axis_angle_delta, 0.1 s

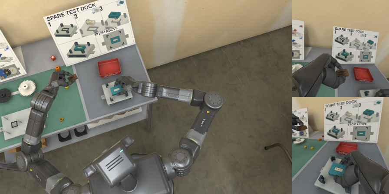R 514 -75 47, 0 67 -75, 100 -1 0, 21, tips 16 22 124, 15 72 125, 7 45 63, -10 43 56, -22 42 51. L 591 121 178, 16 -69 -71, -98 -21 -1, 8, tips 15 -31 124, 16 -64 125, 6 -45 63, -10 -43 56, -22 -42 51. Base. Camera 0 -53 1304, 32 -11 -94, -33 -94 0

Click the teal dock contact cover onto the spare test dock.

right position: -0.1 0.0 -1.4; rotation: -0.34 0.90 -0.26 0.4; gripper: 0.6; thumb: 0.4 4.3 -1.8; index: 0.7 -4.5 -2.2; middle: 0.0 0.0 0.0; ring: 0.0 0.0 0.0; little: 0.0 0.0 0.0
left position: 0.0 0.0 0.0; gripper: 0.0; thumb: 0.2 -1.8 -0.6; index: 0.2 1.7 -0.6; middle: 0.0 0.0 0.0; ring: 0.0 0.0 0.0; little: 0.1 0.1 0.0
base: 0.0 0.0 0.0
